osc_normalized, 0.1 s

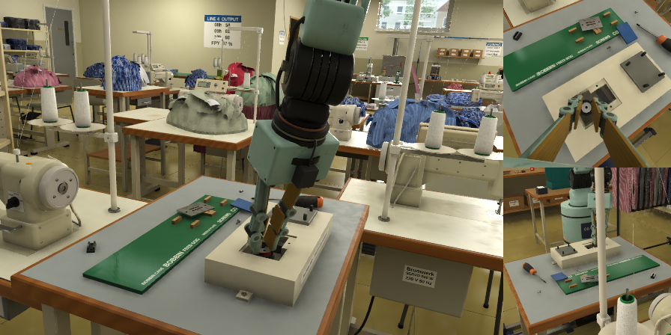R 604 -167 72, 26 -21 -94, -64 -77 -1, 24. Base. Camera 377 505 417, 35 -90 -28, -93 -38 5

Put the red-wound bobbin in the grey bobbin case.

[0.000, 0.000, 0.000, 0.000, 0.000, 0.000, 0.56, 0.000, 0.000, 0.000]
